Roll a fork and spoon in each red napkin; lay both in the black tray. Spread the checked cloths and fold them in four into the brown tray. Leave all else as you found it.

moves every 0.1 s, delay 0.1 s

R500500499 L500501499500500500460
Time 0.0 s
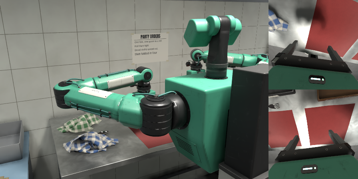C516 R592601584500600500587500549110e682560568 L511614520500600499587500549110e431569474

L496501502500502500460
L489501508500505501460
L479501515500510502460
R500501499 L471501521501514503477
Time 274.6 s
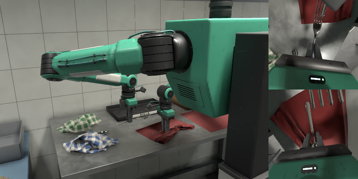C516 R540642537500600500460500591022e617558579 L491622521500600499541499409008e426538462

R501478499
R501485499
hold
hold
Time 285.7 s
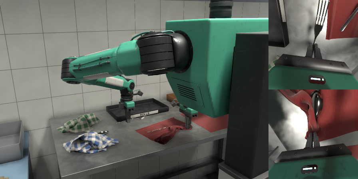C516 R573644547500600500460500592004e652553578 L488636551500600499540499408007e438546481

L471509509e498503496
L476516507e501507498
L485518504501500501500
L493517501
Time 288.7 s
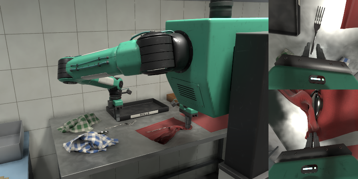C516 R573644547500600500460500591004e652553578 L472635556500600500540500408022e436545478

L516500495500501501500
L526500492500503501500e504496508
L533499491500503500500
L536499491500503500500
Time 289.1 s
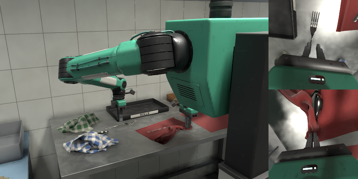C516 R573644547500600500460500591004e652553578 L478635555499600500538500408022e436544479

L536500490500504500500
L535500489500504499500
L535499489500504499500
L536499490500503500500
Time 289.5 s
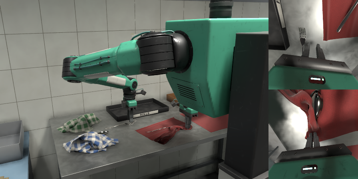C516 R573644547500600500460500591004e652553578 L493634551500600500533500406022e439545483

L537499490500503500500
L535500490500504500500
L535500490500504500500e513501515
L535499490500503500500
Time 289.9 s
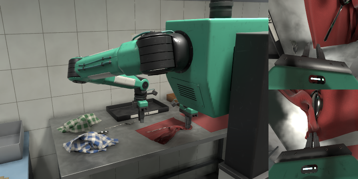C516 R573644547500600500460500591004e652553578 L509633547500600500528500404022e444547488

L536499491500503500500
L535503491500504500500
L532507491500503500500
L527515492500502500500
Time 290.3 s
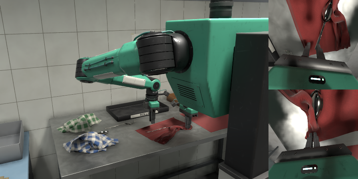C516 R573644547500600500460500591004e652553578 L522633543500600500524501403022e450549494

L522523493500502500500
L514524495
L506519497
L501510499
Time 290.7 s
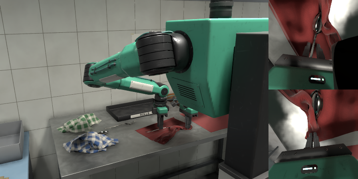C516 R573644547500600500460500591004e652553578 L534642540499600500520500402022e457555498

Le500498501
hold
hold
R500503499 L500501499500500499478
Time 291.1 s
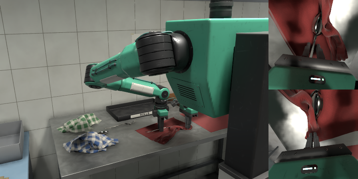C516 R573644547500600500460500591004e652553578 L534644540499600500520501402022e458556498

hold
L500501499500500500500
hold
hold
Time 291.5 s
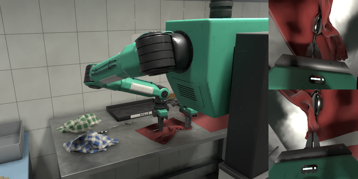C516 R573644547500600500460500592004e652553578 L534644540500600500520500402006e458556498

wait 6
L499499500
L498497501
L496495502
L494495503500499500500
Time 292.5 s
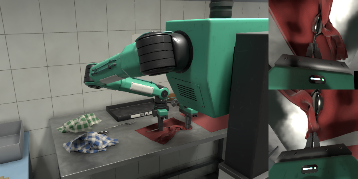C516 R573644547500600500460500592004e652553578 L533643540500600500520500402006e457556498

L493497505
L492498506500499500500
L491499506500498500500
L490499506
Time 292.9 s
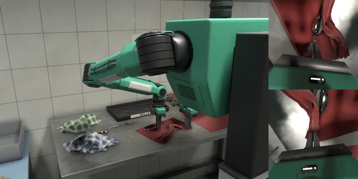C516 R573644547500600500460500592004e652553578 L531642542500600500521500402006e456554497

L490499506500498500500
L491499506
L491499505500498500500
L491499505
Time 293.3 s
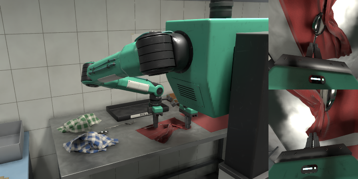C516 R573644547500600500460500592004e652553578 L527641545500600500524500403006e455554496

L491500506501498500500
L491500506
R502503499 L492500504500499501500
L494500503500499501500
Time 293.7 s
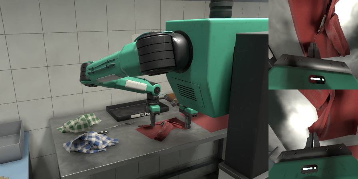C516 R573644547500600500460499591004e652553578 L523641548501600500526500403001e453553495

L496500501
hold
hold
hold
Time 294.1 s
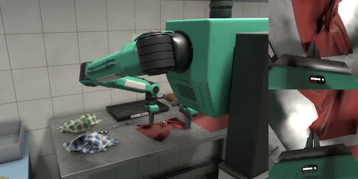C516 R573644547499600500460499591004e652553578 L522641549500600500527500404001e453553495

hold
hold
hold
hold
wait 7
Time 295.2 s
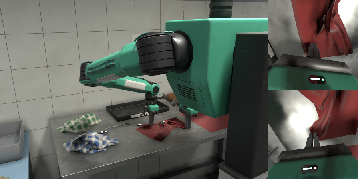C516 R573644547500600500460499591004e652553578 L522640549500600500527500404001e453553495

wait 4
R501504499 L499500497500502500500
L498500495500504500500
L498500494500504500500
L498500494500504500500
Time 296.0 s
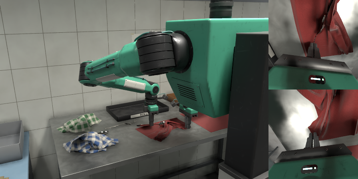C516 R573644547500600500460499591004e652553578 L521640548500600500524500403001e452552495

L499500494500505500500
L499500493500505500500
L499500493500505500500
L500500493500505500500
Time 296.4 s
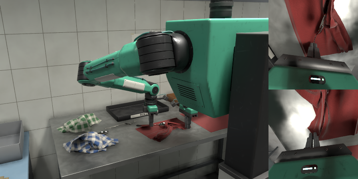C516 R573644547500600500460499591004e652553578 L521640546500600500518500402001e451552494

R502504499 L500500493500505500500
L500500493500505501500e499495501
L501500493500505501500
L502500493500505500500
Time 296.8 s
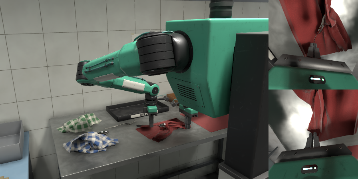C516 R573644547499600500459499591004e652553578 L521640543500600500511500401001e450551493

L502500493499505500500
L502500493499505500500
L503500493500505500500
L502500493500505500500
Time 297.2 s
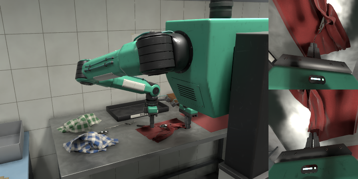C516 R573644547500600500459499591004e652553578 L522640541500600500505500400001e450550493

L502499493500505500500
L502499492500505500500
L502500492500505500500
L502500492500505500500
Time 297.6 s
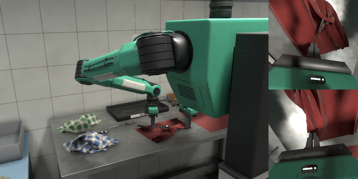C516 R573644547500600500459499591004e652553578 L523639538500600500498500400001e449550493

L501500494
L499500496
L497500496
L497500496
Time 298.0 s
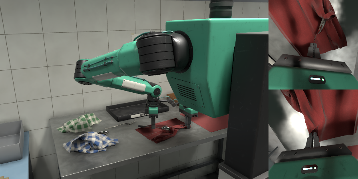C516 R573644547500600500459499591004e652553578 L523639536500600500493501400001e449550492

hold
hold
hold
hold
L498500499499502500500
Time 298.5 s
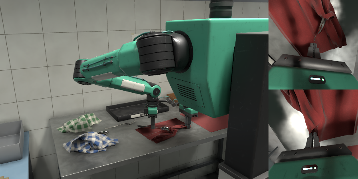C516 R573644547500600500459499591004e652553578 L523639535500600501494501400001e448550491

L497500498499503501500
L495499498500504501500
L494499498500505500500
L493499499500504500500
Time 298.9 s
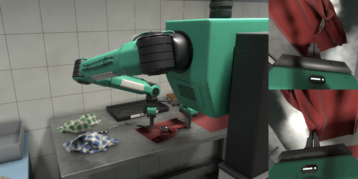C516 R573644547500600500459499591004e652553578 L521639535500600500490500401001e447549491

L493499499500504500500
L494499498500504500500
L494499498500503500500
L494499499500502500500
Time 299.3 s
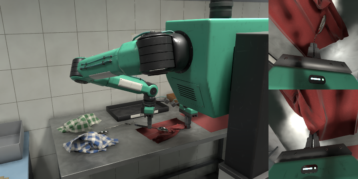C516 R573644547500600501460499591004e652553578 L518638535500600500485500401001e445548489

L494499499500502500500
L495500499
L497500499
hold
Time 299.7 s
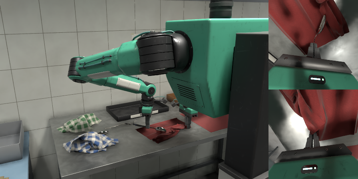C516 R573644547500600501460499591004e652553578 L516638535500600500482500402001e444547488

hold
hold
R501503499 L501498502503498500500
L501495506506496500500
R501502499 L500491509510493500500e496494497
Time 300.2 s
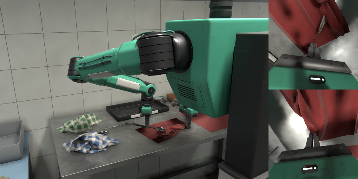C516 R573644547500600500460499591004e652553578 L515637535500600502484502401001e443546487

L500489512512491500500
R503502497 L501491514513490500500
R504502494 L503495516513490500500
R505502492 L504499516513489500500
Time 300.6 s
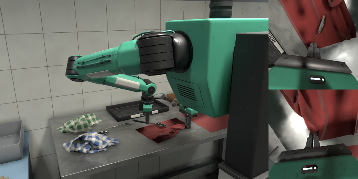C516 R573644547500600500460500591004e652553578 L515633540498598518496518402001e442545486

R507502491 L505501517513489500500
R508502489 L505502518513489501500
R508502489 L505503517513489501500
R507502490e502499500 L504503517513489500500
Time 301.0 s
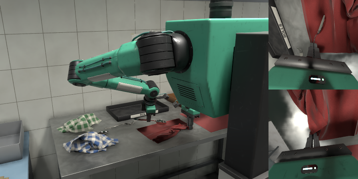C516 R576644543500600500460500591004e654554577 L517633548493593536511537408001e444551487

R507502489 L504502517513489500500
R507502489 L504502517513489500500
R508502489 L504502517513489500500
R507502489 L504502516513489500500
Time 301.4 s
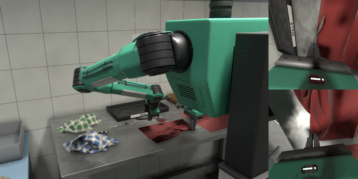C516 R578644539500600500460500592004e655554577 L519634556486585551526553419001e448558487

R507502489 L504502516513489500500
R506502491 L504501516513489501500e516515507
R504500493 L503502515513490501500e517515507
R503494496 L503508512513492502500e516517504
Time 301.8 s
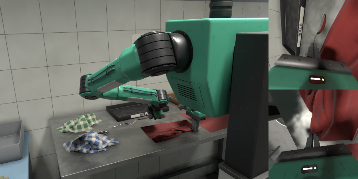C516 R581644535500600500460500592004e656555576 L521634563476573563538567436001e454566489

R501486499 L501515507513495503500
R500479505 L501515502511498503500
R499475510 L500513499507499502500
R496479516 L500508499503500502500
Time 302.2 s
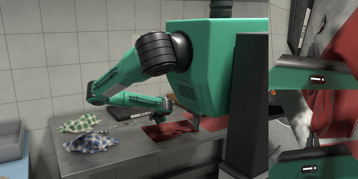C516 R582639535500600500460500592004e658552576 L522639567468560573540579453001e460574490

R495487518
R497494512
hold
hold
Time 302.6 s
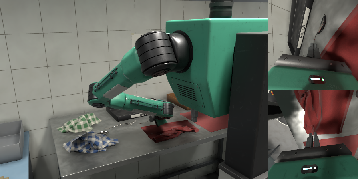C516 R580632542500600500460500591004e660547577 L522641567467557575538581455001e461575489

hold
hold
R499501499
R499502499
L500501498
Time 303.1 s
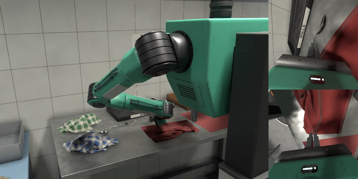C516 R580632542500600500460500592004e660547577 L522641567467557575539581455001e461575489

hold
hold
hold
L499501502500504500500
L497501504500508500500
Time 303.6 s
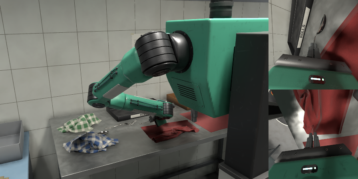C516 R580632542500600500460500592004e660547577 L522641567467557575539581455001e461575489

L496500504500509500500
L497500504500509500500
L498500504500509500500e491489500
L499500503500508500500e492489500
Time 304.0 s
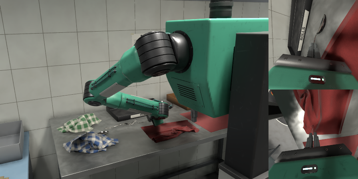C516 R580632542500600500460500592004e660547577 L520641569477557579533581451001e457572488

L499500502
hold
hold
hold
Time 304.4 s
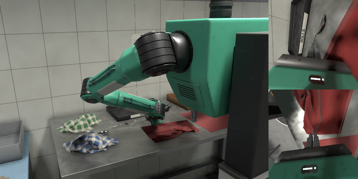C516 R580632542500600500460500592004e660547577 L520641570482557580529581449001e455569488

L500500499500500500511
hold
hold
hold
L501499497
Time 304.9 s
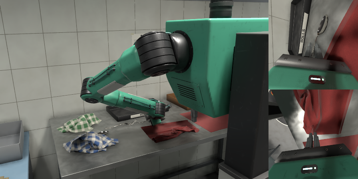C516 R580632542500600500460500592004e660547577 L520641570482558580529580448012e455569488

L501497495
L501496493
L502495491
L503493488
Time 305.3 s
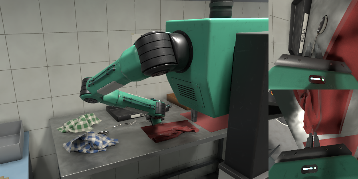C516 R580632542500600500460500592004e660547577 L520640569482558580529580448012e454569487

L503491487
L501494491
hold
hold
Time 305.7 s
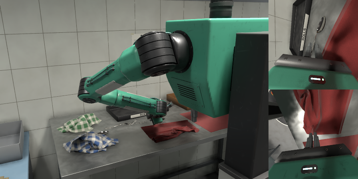C516 R580632542500600500460500592004e660547577 L521636564482558580529580448012e452568486

hold
L496499497497500500512
L490496495493499500500
L483493495488499499500e487477501
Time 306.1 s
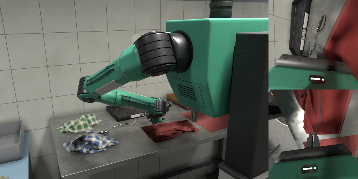C516 R580632542500600500460500592004e660547577 L520636564482560578529579446024e452568486

L478492493484498499500e485471501
L476490492483498499500e485469500
L477491492483498498500e486471499
L476491492483498499500
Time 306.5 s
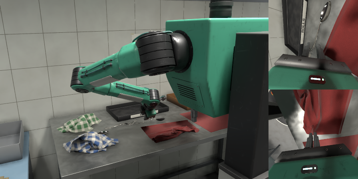C516 R580632542500600500460500592004e660547577 L510632561481577562532564430024e446557486

L476492492483498499500
L473496493483498497500
L471500494484499495500
L469504495484500494500
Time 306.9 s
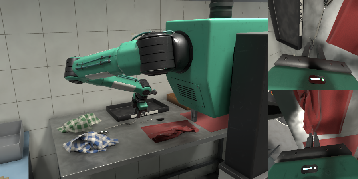C516 R580632542500600500460500592004e660547577 L499629559483590540536543417024e441546484

L468506496484500493500
L467506497484500493500
L467507496484500493500
L468509495485500493500
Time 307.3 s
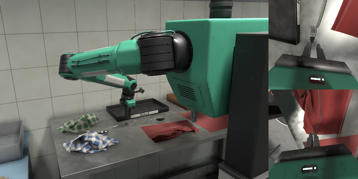C516 R580632542500600500460500592004e660547577 L485631558493598517539519410024e437542480

L469511495486500494500
L476513496491500496500e502504502
L484513497
L493508498
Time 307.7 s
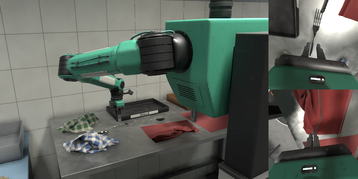C516 R580632542500600500460500592004e660547577 L473636556500600500540500408024e436543479

L498503498500500501500
L500501499
hold
hold
L501502499
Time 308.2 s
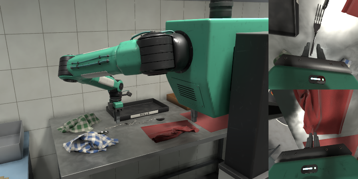C516 R580632542500600500460500592004e660547577 L472638556500600500540500408024e436544479

L501505499
L500508499
L500510498
L501511498
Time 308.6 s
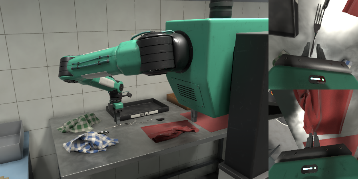C516 R580632542500600500460500592004e660547577 L472639556500600500540500408024e437545479

L501511498
L501509499
L500506499
L500503499
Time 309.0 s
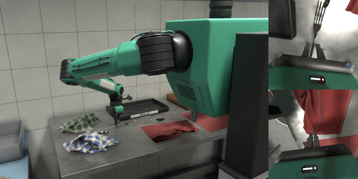C516 R580632542500600500460500592004e660547577 L472643556500600500540500408024e437547480

hold
hold
L501501499500500500497
L501501499500500500497
L500500499500500500497
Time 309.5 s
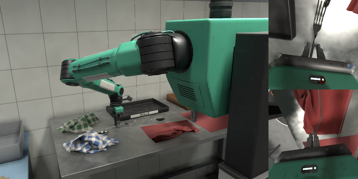C516 R580632542500600500460500592004e660547577 L472644556500600500540500408021e438548480

hold
L500500499500500500497
hold
L501501499500500500497
